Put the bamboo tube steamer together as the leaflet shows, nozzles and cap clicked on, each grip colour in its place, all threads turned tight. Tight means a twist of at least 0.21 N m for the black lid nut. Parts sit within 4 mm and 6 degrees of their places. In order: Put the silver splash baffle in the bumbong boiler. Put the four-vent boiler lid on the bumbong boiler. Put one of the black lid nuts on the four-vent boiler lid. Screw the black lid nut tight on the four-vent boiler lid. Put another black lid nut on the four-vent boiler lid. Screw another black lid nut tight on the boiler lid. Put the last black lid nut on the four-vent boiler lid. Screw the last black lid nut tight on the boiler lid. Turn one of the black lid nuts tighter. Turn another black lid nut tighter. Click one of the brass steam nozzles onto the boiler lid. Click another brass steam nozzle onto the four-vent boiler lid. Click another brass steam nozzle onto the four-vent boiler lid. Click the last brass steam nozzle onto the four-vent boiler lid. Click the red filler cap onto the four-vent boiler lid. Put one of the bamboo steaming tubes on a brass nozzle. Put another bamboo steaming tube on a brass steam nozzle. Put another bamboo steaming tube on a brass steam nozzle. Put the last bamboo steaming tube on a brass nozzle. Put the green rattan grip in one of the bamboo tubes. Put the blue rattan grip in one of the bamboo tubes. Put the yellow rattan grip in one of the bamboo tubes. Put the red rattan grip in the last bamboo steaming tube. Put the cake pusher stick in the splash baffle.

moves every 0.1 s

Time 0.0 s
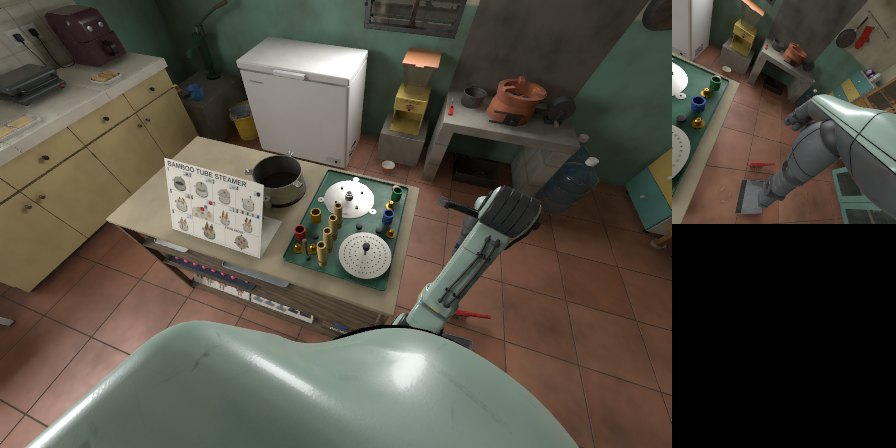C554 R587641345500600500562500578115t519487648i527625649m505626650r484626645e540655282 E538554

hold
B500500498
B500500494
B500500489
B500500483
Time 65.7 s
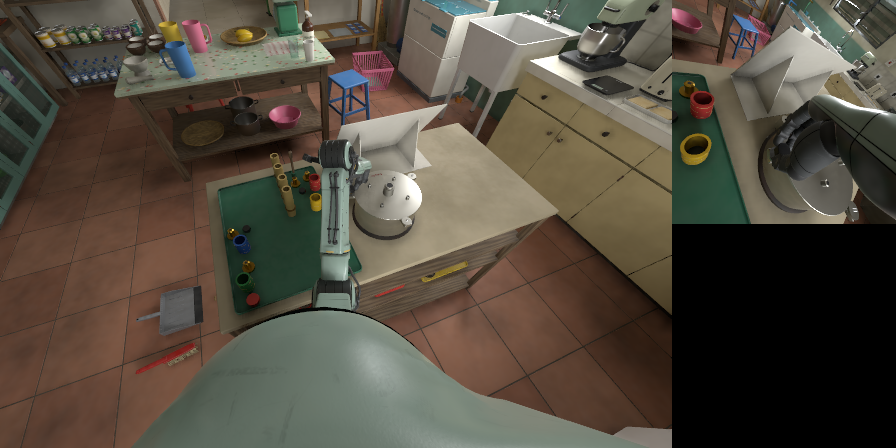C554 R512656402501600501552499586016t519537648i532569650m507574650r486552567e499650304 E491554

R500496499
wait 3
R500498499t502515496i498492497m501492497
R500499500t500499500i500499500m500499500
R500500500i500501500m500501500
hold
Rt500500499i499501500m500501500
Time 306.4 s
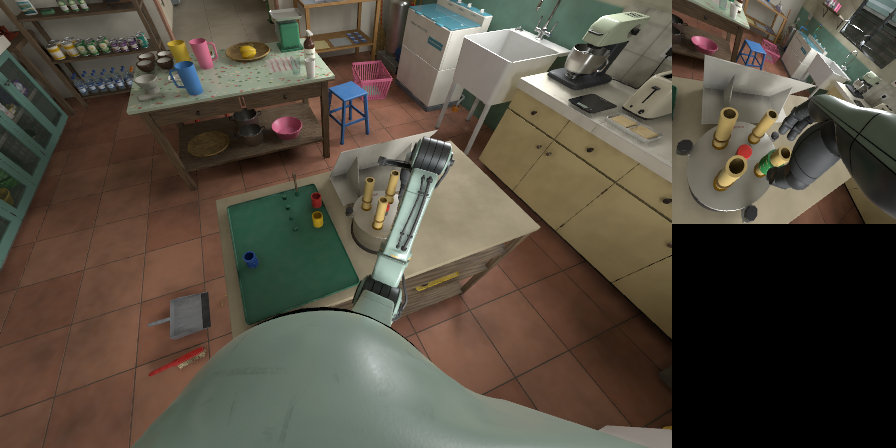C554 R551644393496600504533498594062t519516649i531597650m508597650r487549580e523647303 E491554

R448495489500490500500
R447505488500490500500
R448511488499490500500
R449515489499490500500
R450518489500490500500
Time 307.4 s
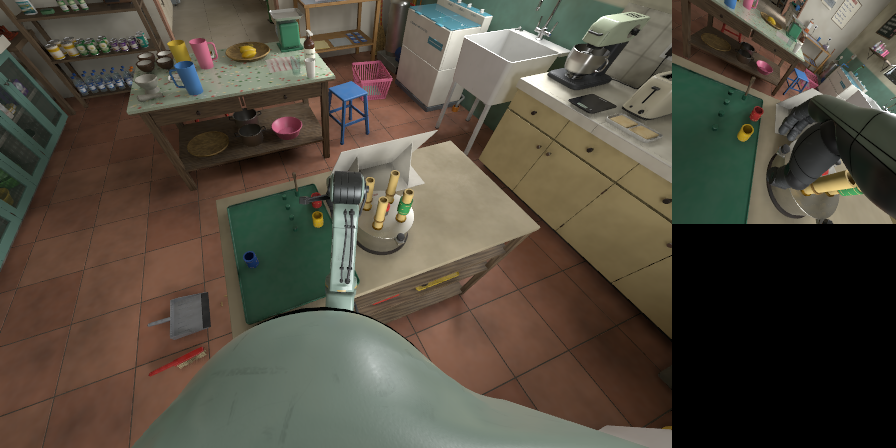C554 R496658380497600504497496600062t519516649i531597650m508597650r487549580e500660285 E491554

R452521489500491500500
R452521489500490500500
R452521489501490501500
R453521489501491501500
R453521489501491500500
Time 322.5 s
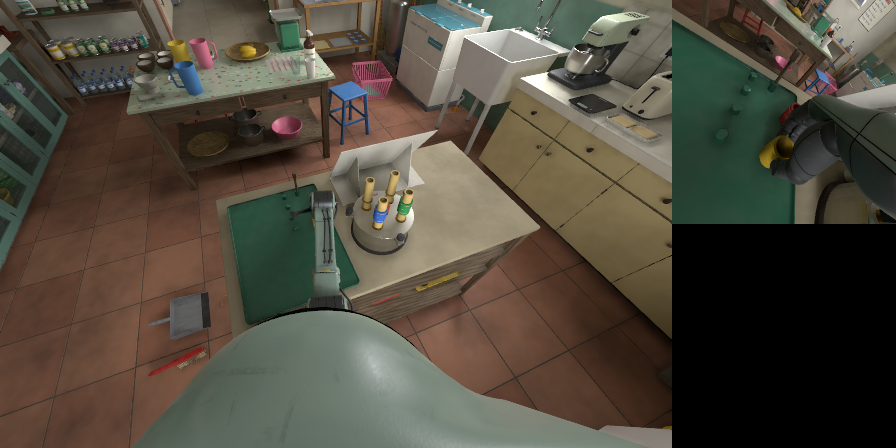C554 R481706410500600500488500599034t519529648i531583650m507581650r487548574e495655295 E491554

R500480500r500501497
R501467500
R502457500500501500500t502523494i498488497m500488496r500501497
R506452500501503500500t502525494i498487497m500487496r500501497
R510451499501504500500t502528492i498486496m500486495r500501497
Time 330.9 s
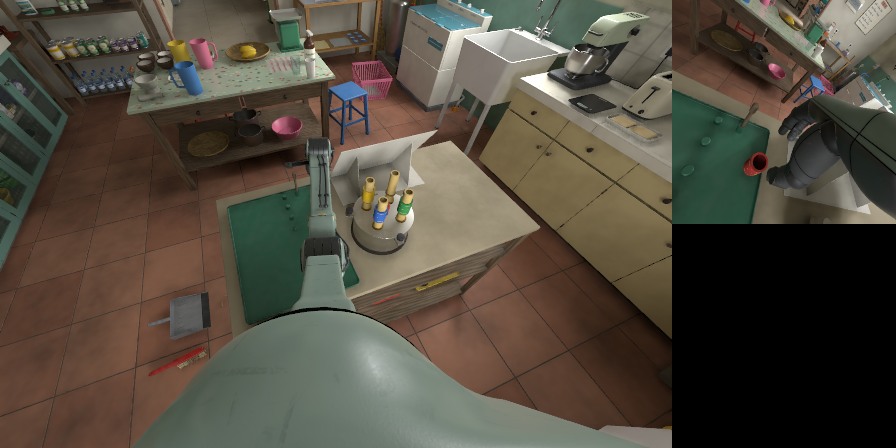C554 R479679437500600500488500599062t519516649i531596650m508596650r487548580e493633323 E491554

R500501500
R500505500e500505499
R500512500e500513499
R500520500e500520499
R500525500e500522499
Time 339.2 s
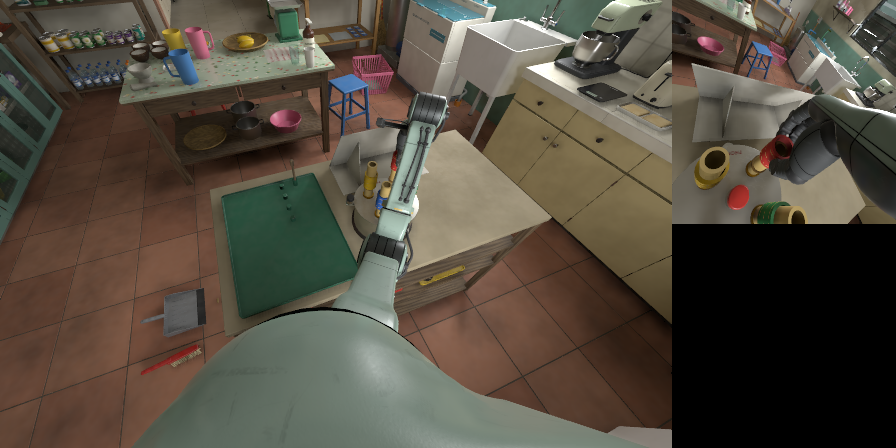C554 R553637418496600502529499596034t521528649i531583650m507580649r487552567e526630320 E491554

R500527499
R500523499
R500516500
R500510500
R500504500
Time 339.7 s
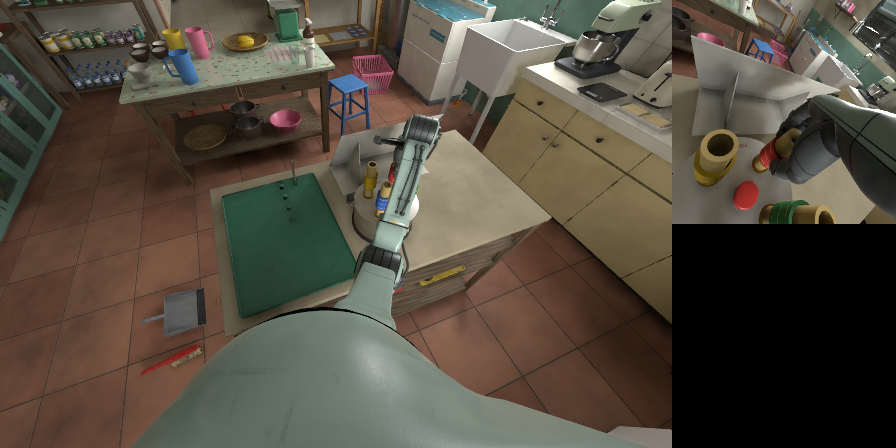C554 R553648418496600503529499596034t520529649i531582650m507580650r487552567e524635316 E491554

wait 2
Rt501511498i499493499m500496499
Rt501500500i500499500m500499500
Rt500499500i500501500m500501500
hold
Rt499500500i500501500m500501500
Rt500499500i500501500m500501500
Rt500496500i500505500m500506500r500500501
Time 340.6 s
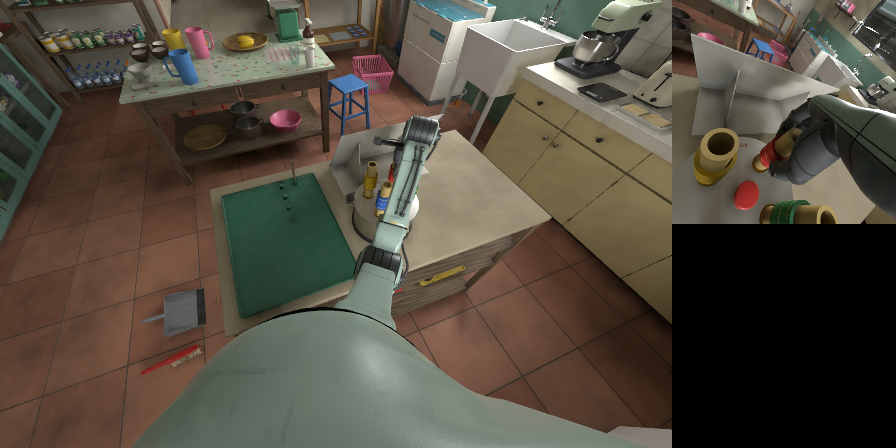C554 R553649418496600503529499596038t520526649i531585651m507582650r487552567e524635316 E491554

Rt500495499i499506499m500508499r500498505
Rt500497500i499504500r500499506
Rr500499506
Rt500501500i500499500m501500500r500499506
Rr500499505
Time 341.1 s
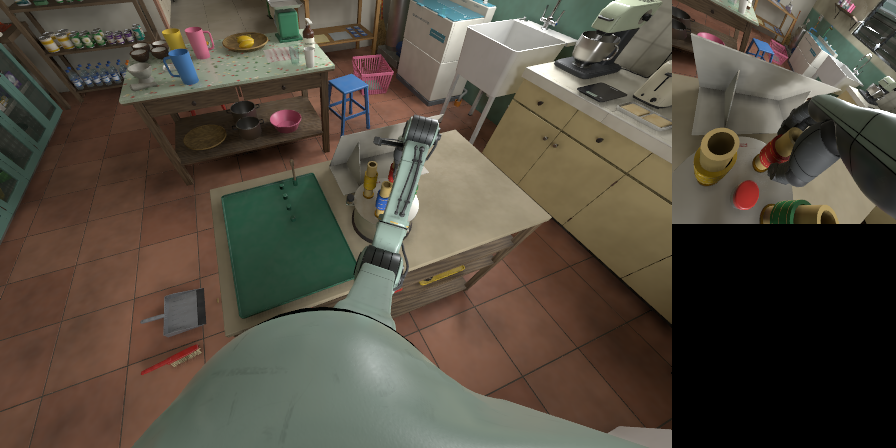C554 R553649418496600503529499596049t520522649i531590650m508590649r487550575e524635316 E491554

Rr500498505
hold
hold
R500494500
R500487500
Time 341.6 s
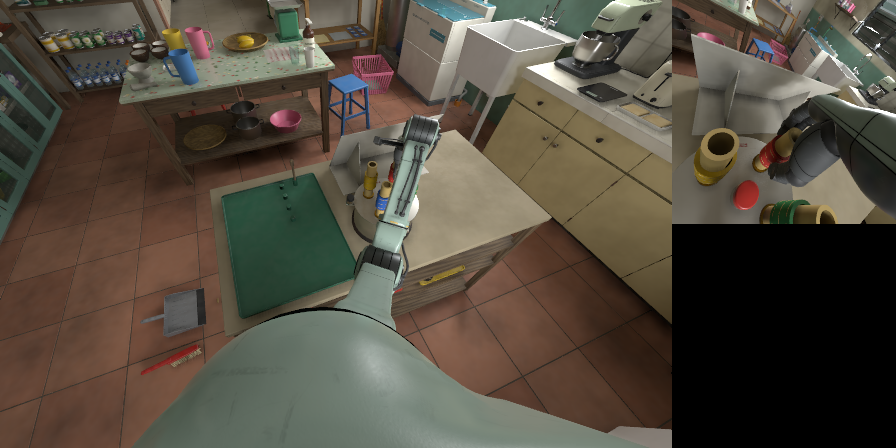C554 R553648418496600503529499596047t520523649i531589650m508589649r487548580e524635317 E491554

R500481500
R500479500
R500484500
R500490500
R500495500
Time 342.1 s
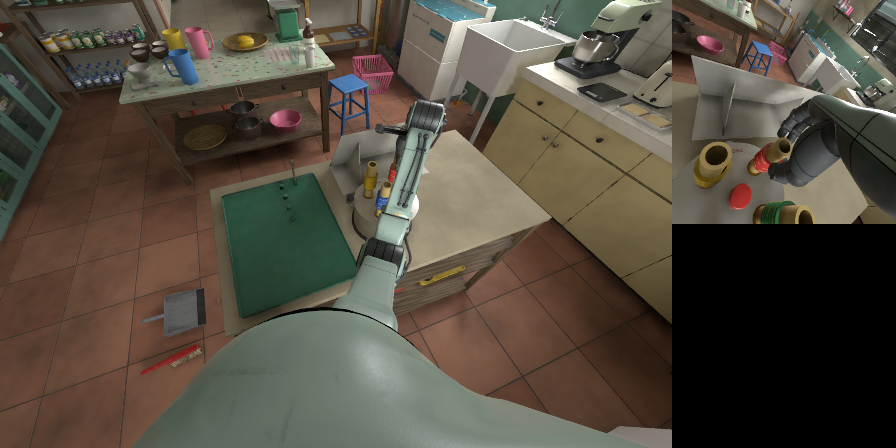C554 R553639418496600503529498596047t520523649i531589650m508589649r487548580e526631320 E491554

R500498500
hold
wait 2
Rt499496501i499506501m499495498
Rt499486502i496517502m498480486
Rt500475501i494524501m499466462
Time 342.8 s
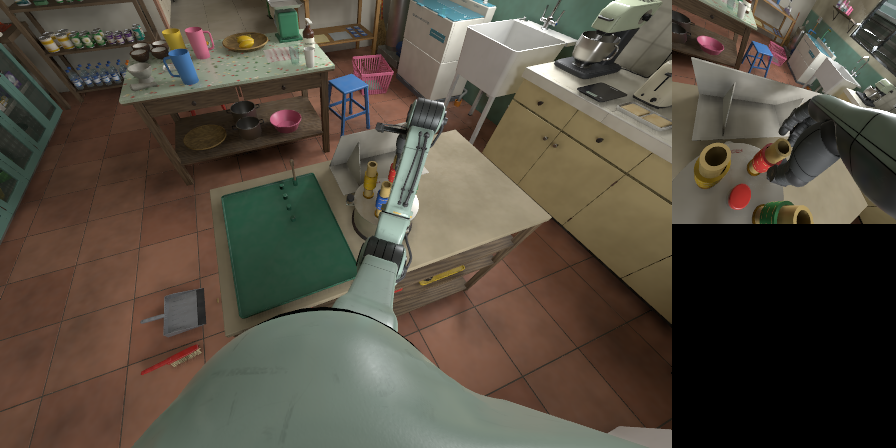C554 R553638418496600503529499596055t519514650i528601652m507574640r487548580e526631320 E491554

Rt501472499i493525499m500472451
Rt501478497i493519497m502486459
Rt500488497i495511497m501497483
Rm500499493
Rm500500496
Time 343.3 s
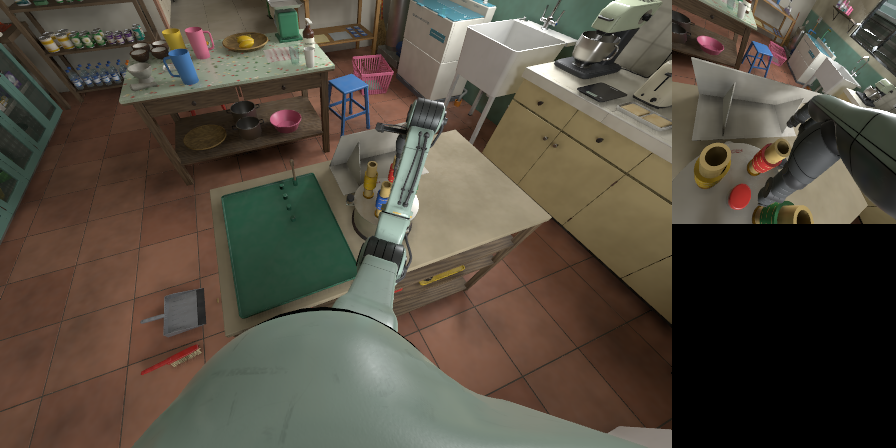C554 R553639418496600503529499596082t520488647i520624649m508552593r487548580e526631320 E491554

hold
hold
hold
hold
hold
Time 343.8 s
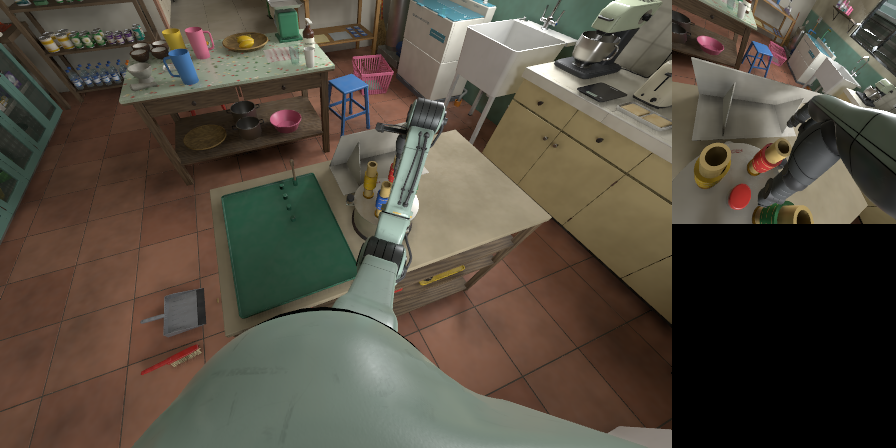C554 R553639418496600503529499596082t520487647i520624649m508553590r487548580e526631320 E491554

hold
R500498500t500502501i500499500
R497490501t500509501i500496501
R492482502500499500500t500513501i500494501
R479477507500497500500t500513501i500494500
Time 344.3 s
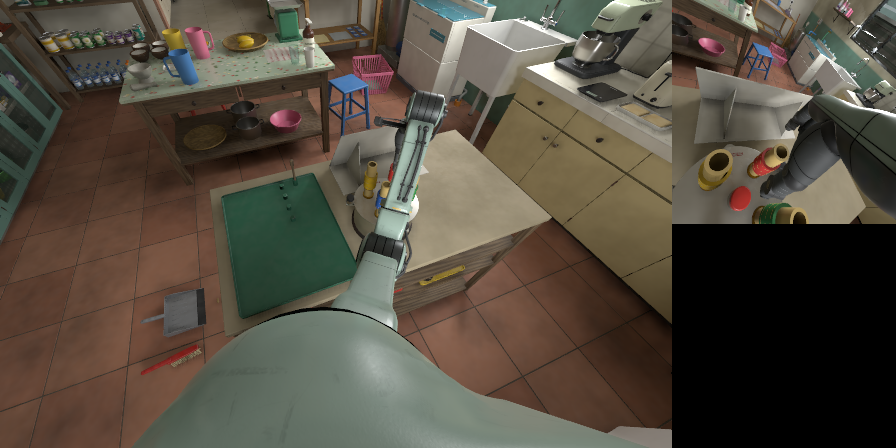C554 R550633418496600503528499596067t520498649i520615651m508553590r487548580e525629321 E491554

R465477513500495500500t499511500i499494499
R455485516499494499500t500511500i500495499
R451493517499494499500t500511500i500494499
R450498517500494500500t500511500i500492500
R450499518500494500500t500510500i500490500
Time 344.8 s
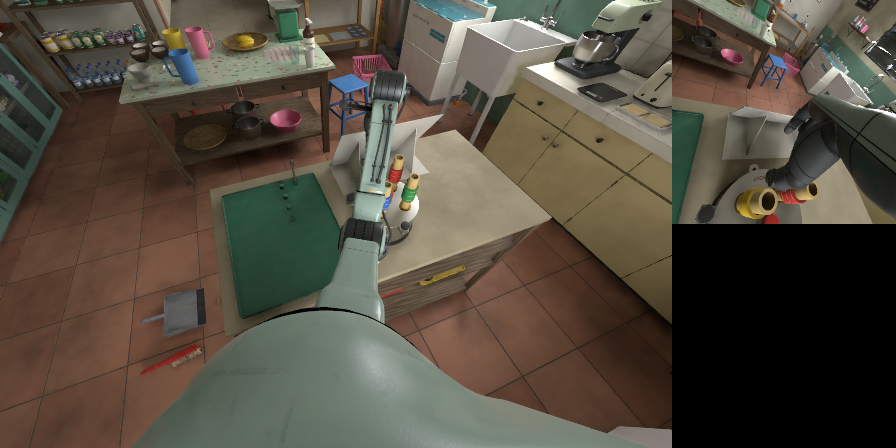C554 R525628427497600501517499598045t519515649i520604650m508553590r487548580e515623329 E491554

R450499518500494499500t500509500i500490500
R450500517500494499500t500509500i500489500
R449501517500494500500t500501500i500489500
R449501517500494500500t500502500i500495500
R450502517501493500500t500502500i500495500
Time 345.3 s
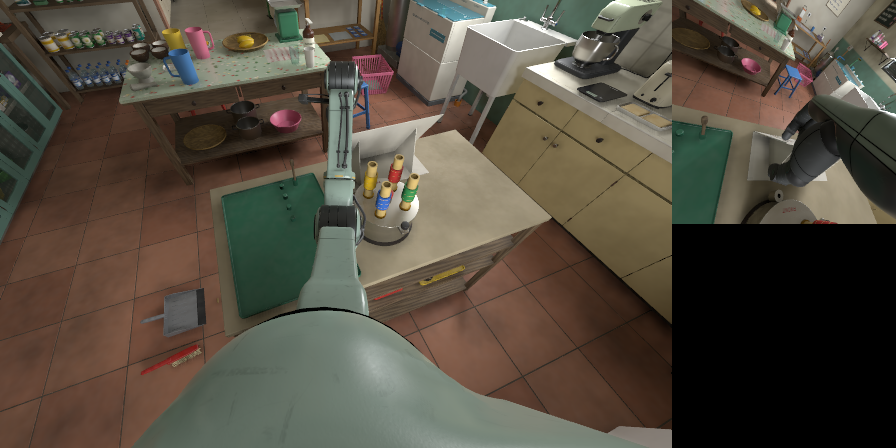C554 R497628437498600500506500600030t519522649i520590650m508553590r487548580e501618334 E491554

R451504517501493500500i500496499
R451508517500494500500t501511498i501487498m500500497r500501497
R451511517501494499500t500501500i500499500m499500500r500501500
R453517517501494499500m500500501r500500501
R456522516501494500500
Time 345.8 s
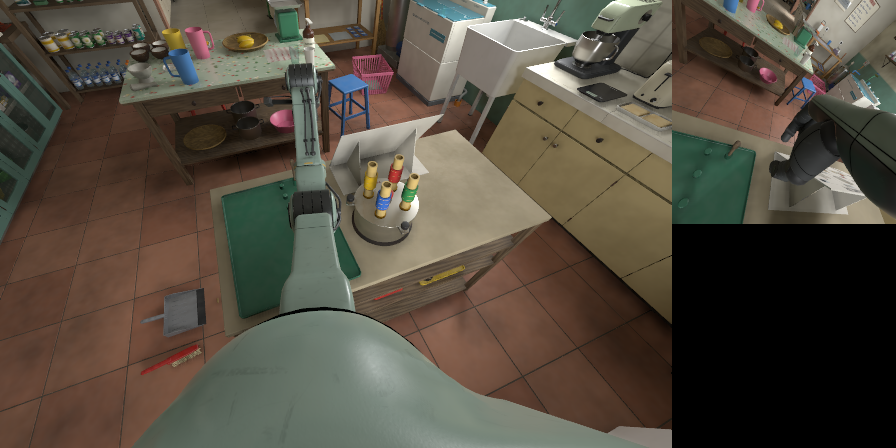C554 R470635447500600499493501600024t519526649i520586650m508552589r487549580e488610338 E491554

R461529514501495500500
R467537512501496500500
R477541509501497500500
R486542505
R494534502
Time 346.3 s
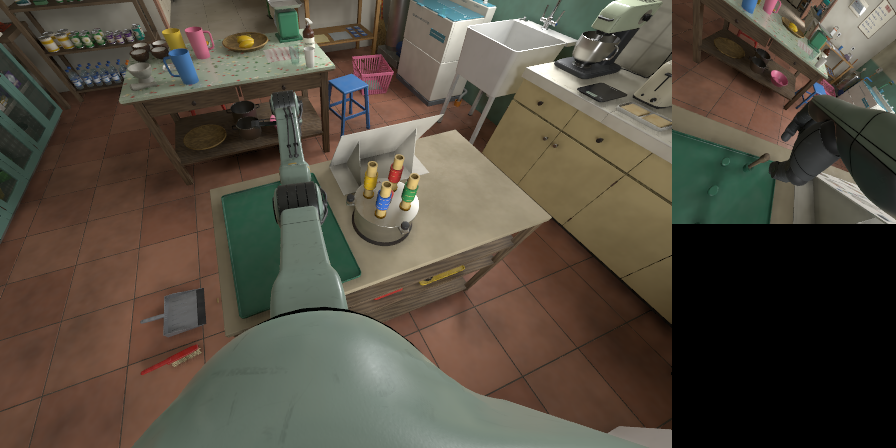C554 R456655451501600499487501599026t519525649i520587650m508553590r487548580e481605339 E491554

R499524501
R501513500
hold
hold
hold
hold
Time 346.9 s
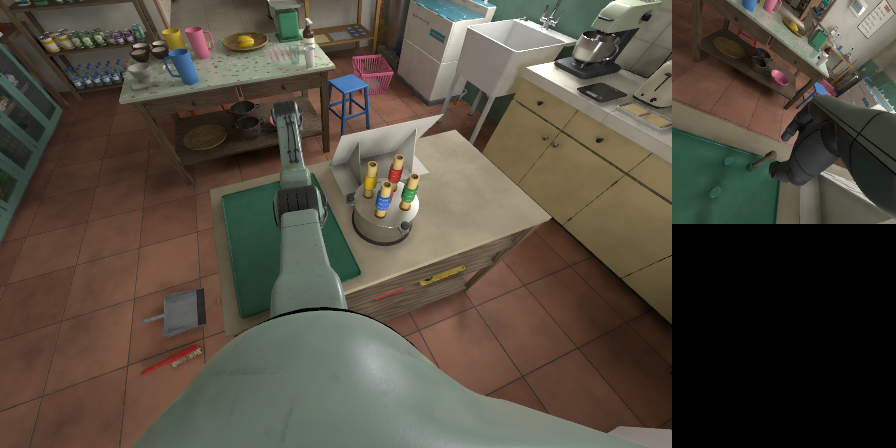C554 R456660452500600500488500599026t519525649i520587650m508553590r487548580e480607338 E491554

R500506500t500504500i500496500
R500513500t500506500i500495500
R500517500i500495500
R500517500t500505500i500495500
R500515500t500504500i500495500
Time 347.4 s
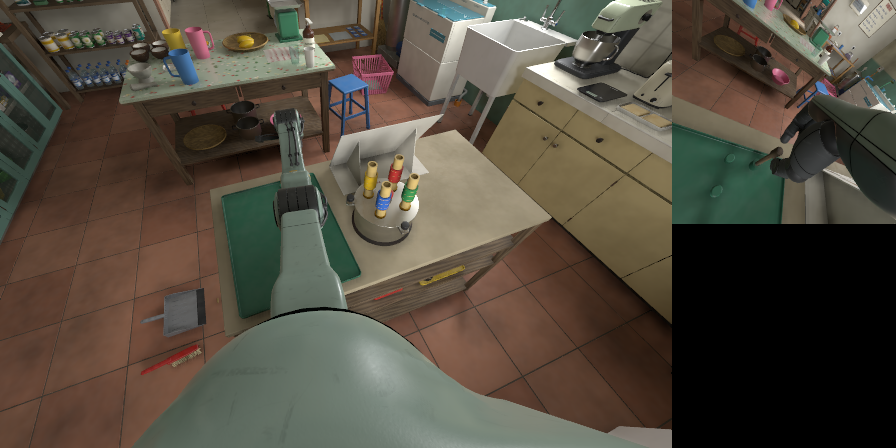C554 R456666452500600500488500599017t519531649i520582650m508553590r487548580e480607338 E491554

R500511500t500504500i500494500
R500505500t500504500i501494500
Rt500504500i501494500
Rt500504500i501494500
R500500500t500505500i501494500
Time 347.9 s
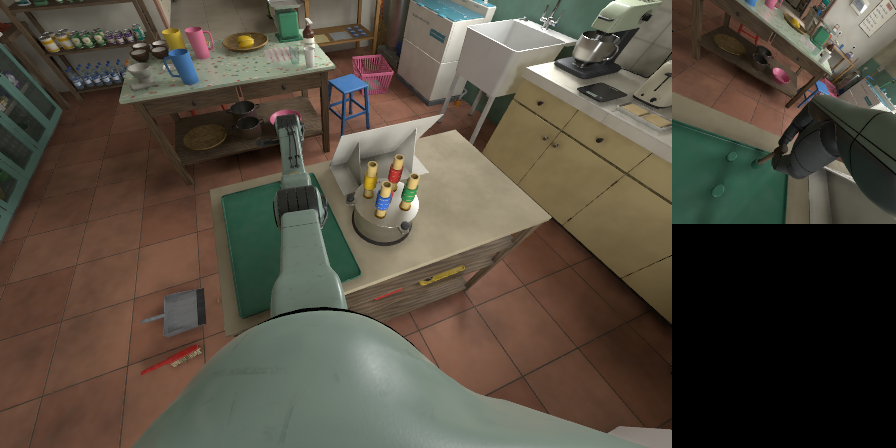C554 R456669452500600500488500599006t520537649i521573650m508553590r487548580e480607338 E491554

Rt500505500i501494500
Rt500501499i500498499
Rt501506498i501493498m500500498r500500498
Rt501512496i501488495m500499496r500500496
Rt501516495i502485494
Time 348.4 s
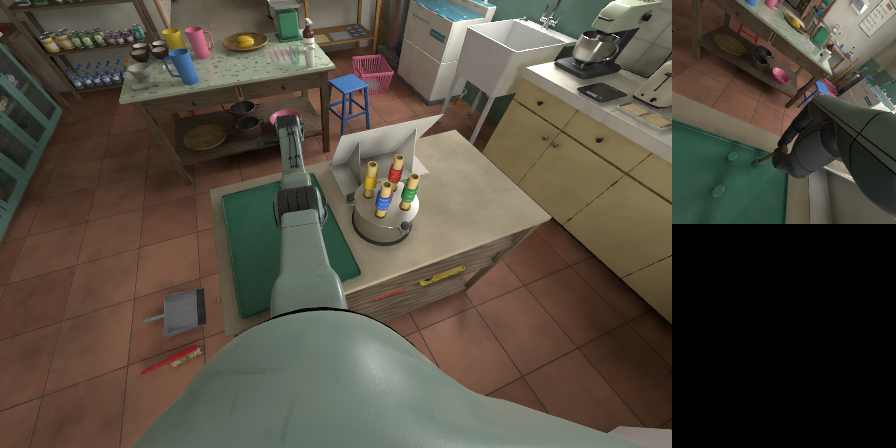C554 R456670452500600500488500599003t520539649i522569650m508552588r487548578e480607338 E491554

Ri502486495m500500496r500500496
Rm500500496r500500497
Ri502486495m500500496r500500497
R500498500t502515496m500500496r500501497
R500492500
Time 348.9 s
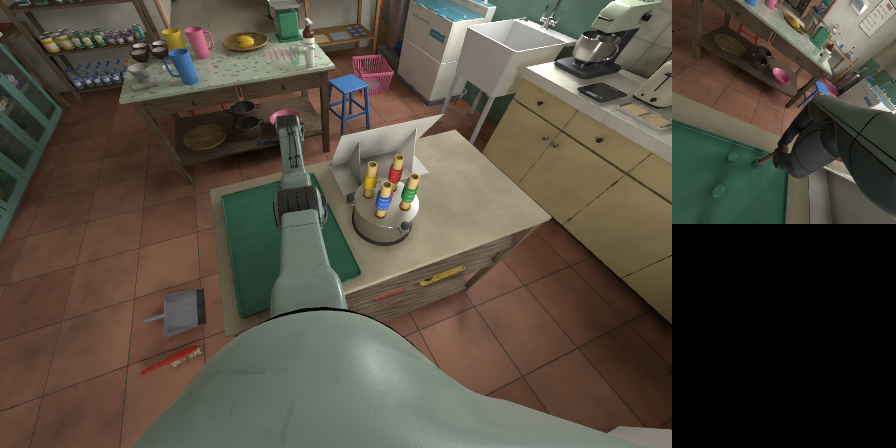C554 R456669452500600500488500599002t519540648i521569650m508552582r487549573e480607338 E491554

R500485500m500500496r500501497
R500480500
R501476499500501500500m500500497r500501497
R507468496500503500500
R513462492500505500500m500501498r500501498
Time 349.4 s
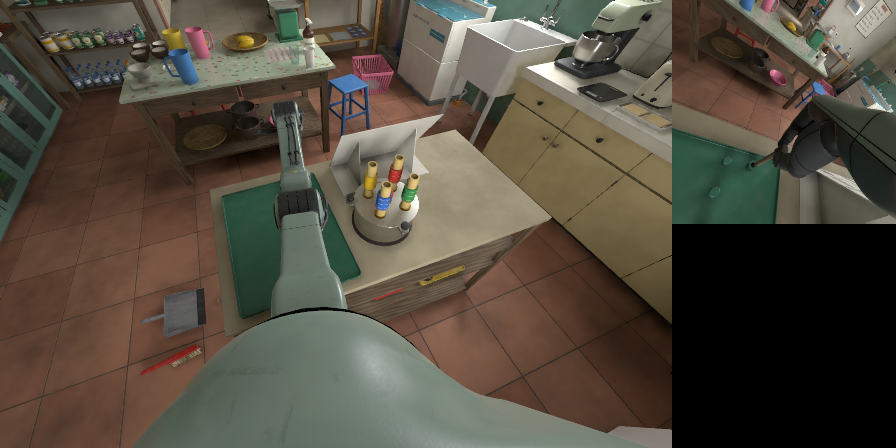C554 R457657451500600501490499599002t519540648i521570650m508552577r487550569e481609337 E491554

R521465487499507500500
R528471484499509500500
R535476480499510500500
R540480477499510500500
R544485475499511500500
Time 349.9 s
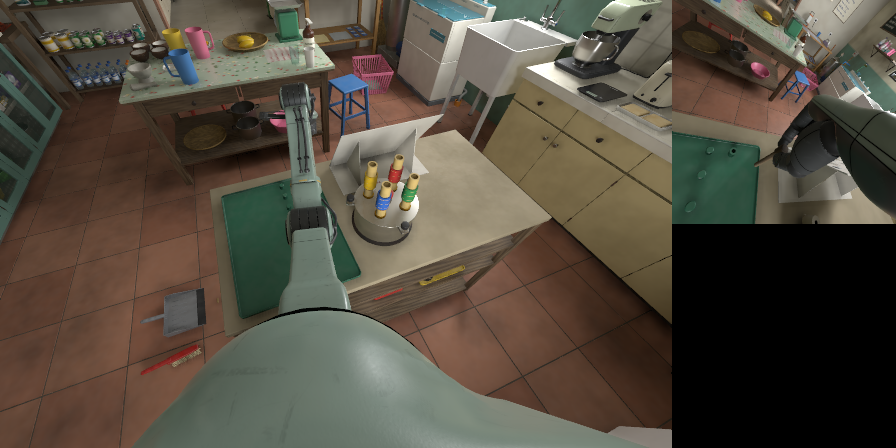C554 R473641441500600501506499600002t519540648i521570650m508553576r487551568e486619332 E491554

R546487475499512500500
R547489477498512500500
R548489479498511499500
R550489483498511499500
R552489488498511500500
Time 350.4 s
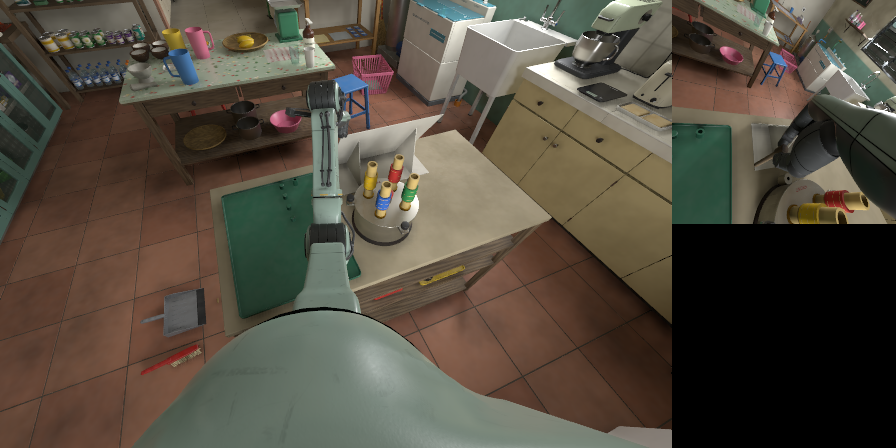C554 R499634429500600501528499596002t519540648i521570650m508553576r487551568e496627328 E491554

R553488495499511500500
R552489501499511499500
R551497506499512499500
R549508509500512500500
R539522508500509500500
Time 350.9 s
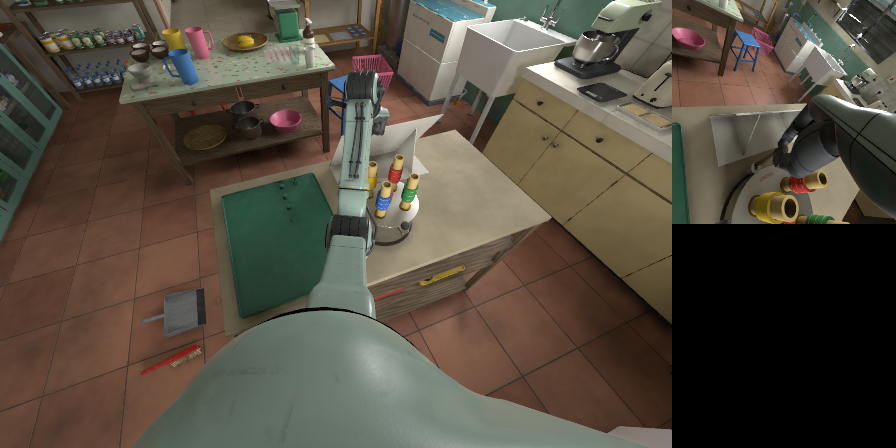C554 R527632430499600500548501588002t519540648i521570650m508553576r487551568e508622331 E491554

R525535506500506499500
R512537503
R503529501
R500516500
Rt503515495m500501500r500501500
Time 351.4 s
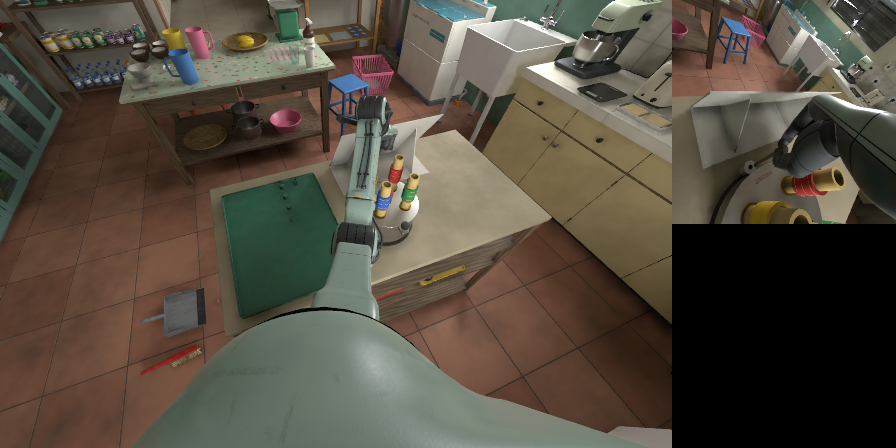C554 R535647432500600499553501585002t519540648i521570650m508553576r487551568e511626327 E491554

R500501500
hold
hold
hold
hold
R499503500
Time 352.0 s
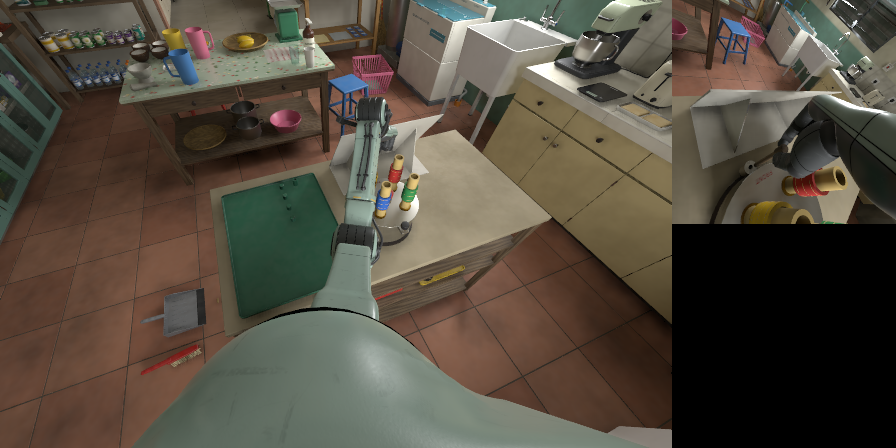C554 R535647432500600500553500585002t520541648i521570650m508554576r487552568e510627327 E491554

R499507500501501500500
R499510500
R499511501
R499511500
R499509500
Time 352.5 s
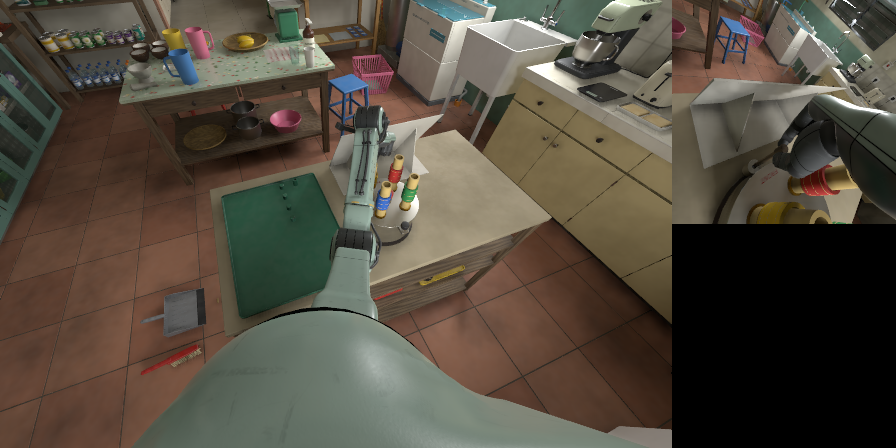C554 R534653432500600500553500585002t520541648i521570650m508554576r487552568e510629325 E491554

R500507500
R500505500
R500506500
R500506500
hold
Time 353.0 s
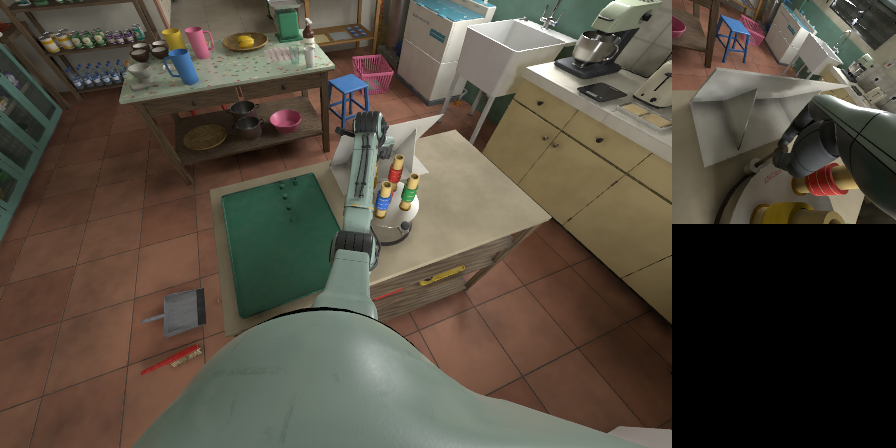C554 R534656432500600501553500585002t520541648i521570650m508554576r487552568e510630324 E491554

hold
hold
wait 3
R500505500
R500510500
R500513500
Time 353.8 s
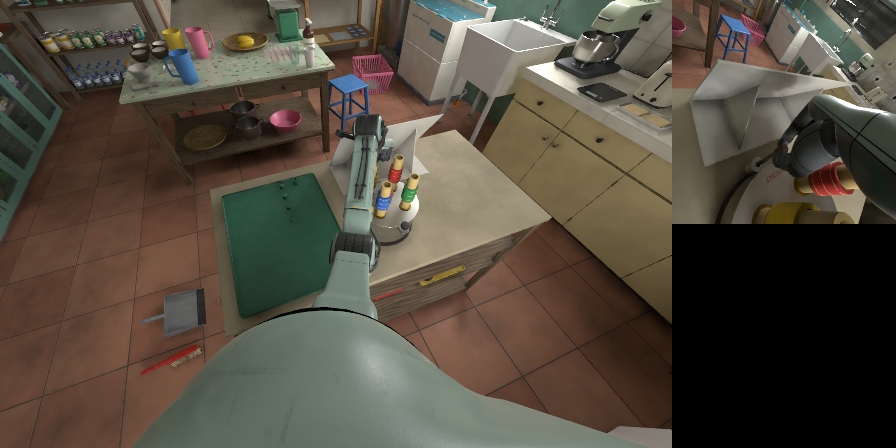C554 R534659432500600501553499585002t520541648i521570650m508554576r487552568e510631324 E491554

R500513500
R500512500
R500510500
R500507500
R500503500
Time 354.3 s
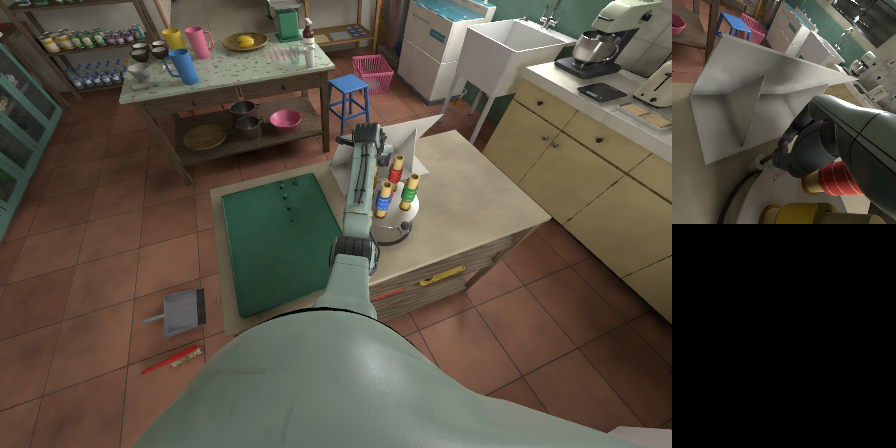C554 R534664432500600501553499585002t520541648i521570650m508554576r487552568e509632323 E491554

hold
hold
Rt501507498i501492498
Rt499500500i500499500
Rt500499500i500501500
hold
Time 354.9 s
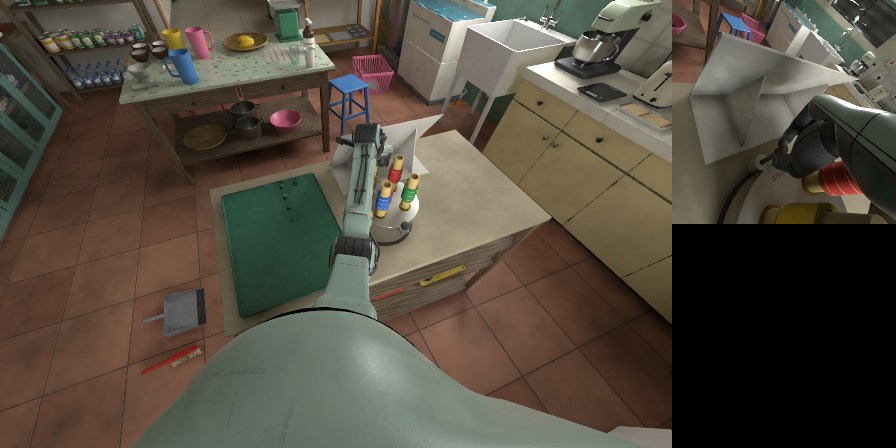C554 R534664432500600501553499585005t519539649i521571650m508554576r487552568e509633322 E491554

Rt501500500i500501500
Rt501499500
Rt500495500i499505500m500500501r500500501
Rt500493500i499508499m500501504r500498505
Rt500496500i499506500m500498508r500497508
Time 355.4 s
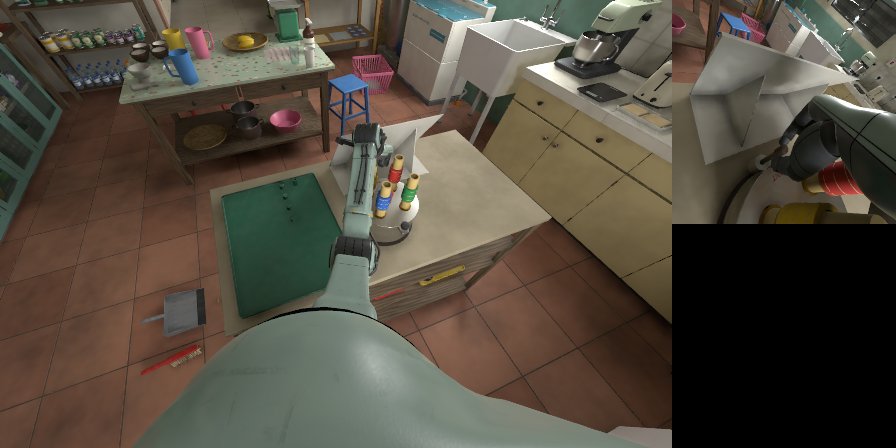C554 R534664432500600501553499585014t520533649i521577650m508555579r487550571e509633322 E491554

Rt500499500m500496507r500497508
Rm500499507r500499506
Rm499500506r500500504
Rm499501504
Rm500500503
Rr500500501
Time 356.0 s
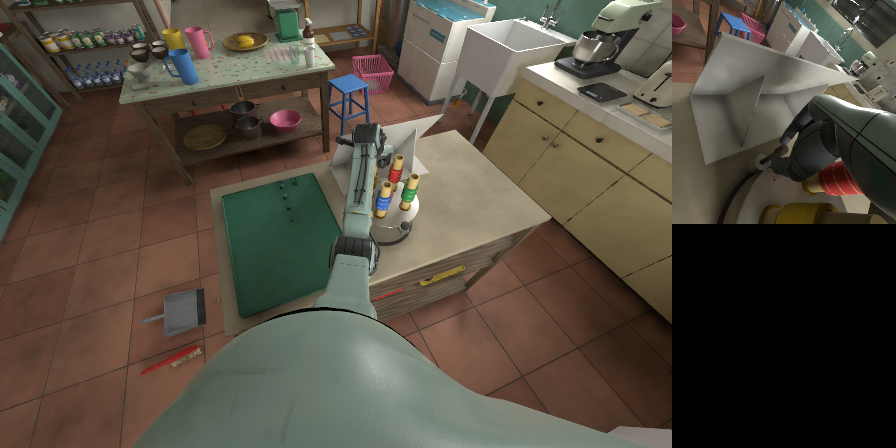C554 R534664432500600501553499585013t520533649i520579650m508552589r487549579e509633322 E491554

R500496500t500497500i500503499
R500488500t500494500i499506499
R500476500t500491500i499509500
R500465499t500489500i499511500
R501458498t500489500i500511500
